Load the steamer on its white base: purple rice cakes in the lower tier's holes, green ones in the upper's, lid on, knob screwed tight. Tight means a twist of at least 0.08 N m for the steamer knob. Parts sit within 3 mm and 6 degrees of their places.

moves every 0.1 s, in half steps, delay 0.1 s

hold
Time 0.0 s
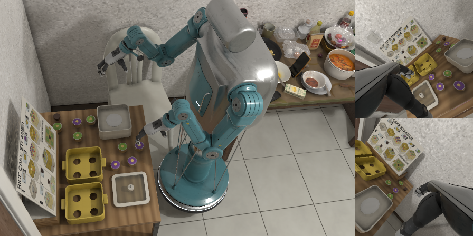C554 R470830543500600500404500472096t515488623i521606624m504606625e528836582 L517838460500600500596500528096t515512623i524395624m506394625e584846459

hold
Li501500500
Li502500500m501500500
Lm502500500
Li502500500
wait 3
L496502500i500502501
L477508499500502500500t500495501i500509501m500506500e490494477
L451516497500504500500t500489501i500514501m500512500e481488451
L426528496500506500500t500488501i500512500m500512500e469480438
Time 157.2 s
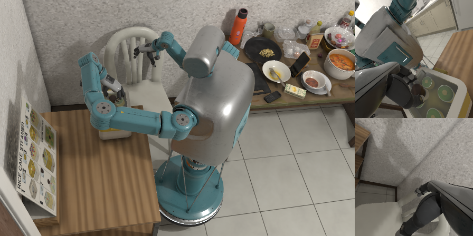C554 R505872604500600500412500547096t515488623i521606624m504606625e577874593 L471846517501600501402500522026t516478624i525436626m506436626e468798460

L500500500500542500500
L500500500500528500500
hold
hold
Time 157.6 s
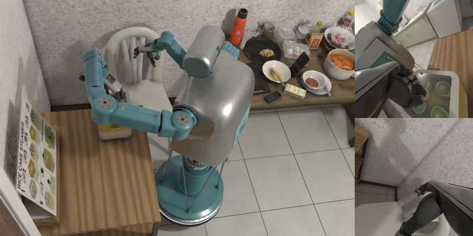C554 R505872604500600500412500547096t515488623i521606624m504606625e578874593 L471846517501600500412500547026t516478624i525436626m506436626e469798465

L500500500500516500500t500487497i498509497m500506497e505478511
L500500500500532500500t501481495i498512496m500509496e508464520
L500500500501540502500t501480495e510462524
L500500500500540500500i498512496e511466521
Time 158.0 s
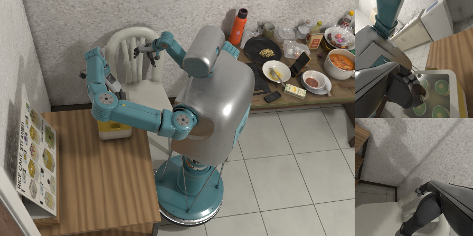C554 R505872604500600500412500547096t515488623i521606624m504606625e578874593 L471846517500600500418500557026t515478624i524437626m506436625e469794468

L500500500500540500500t501480495m499509497
L500500500500540500500e508482519
L500500500500540500500e509476516
L502500499500540500500e510478513
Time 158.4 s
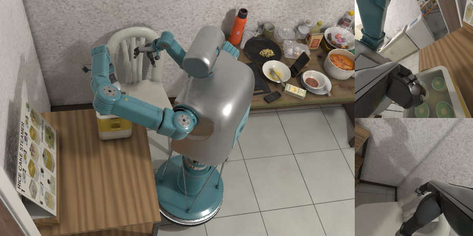C554 R505872604500600500412500547096t515488623i521606624m504606625e577874593 L471846517500600500439500579026t517478624i525437626m506437625e471788472

L502500499500542500500
L499500498500538500500
L500500500500524500500
L500500500t497479495
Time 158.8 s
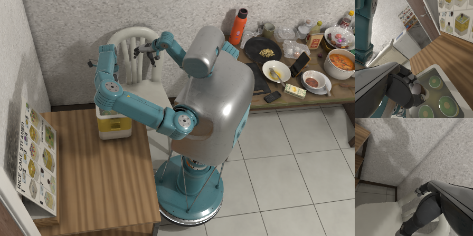C554 R505872604500600500412500547096t515488623i521606624m504606625e577874593 L471846517500600500466500594025t519478624i524437626m506438625e472786474

hold
hold
L500500500500482500500t496480495e502494499
L500500500500466500500
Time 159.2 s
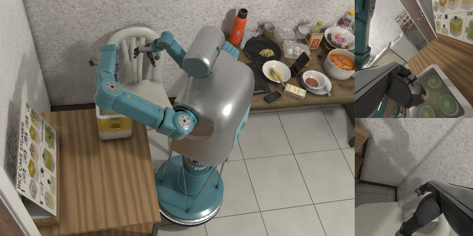C554 R505872604500600500412500547096t515488623i521606624m504606625e577874593 L471846517501600500467500595025t519478625i524437626m506438625e472786474

L500500500500474500500
hold
L500500500500498500500
hold
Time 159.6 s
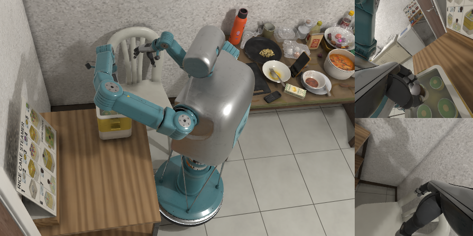C554 R505872604500600500412500547096t515488623i521606624m504606625e578874593 L471846517500600500452500588025t514477624i525437626m506437626e472785473

hold
L500498500
L500496500
L500494500
L500492500
L500488500
